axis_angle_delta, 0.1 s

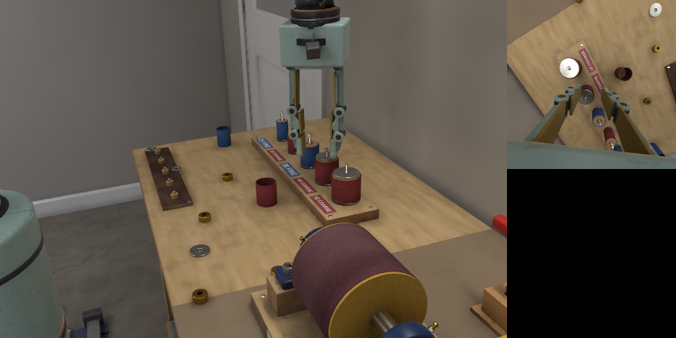R -36 -700 917, 0 0 -100, 57 82 0, 54. Base. Camera -930 -315 1300, 88 -24 -41, -29 -95 -6

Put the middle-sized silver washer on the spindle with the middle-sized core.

position: -2.0 4.8 -0.2; rotation: 0.95 -0.25 -0.17 0.2
base: 0.0 0.0 0.0
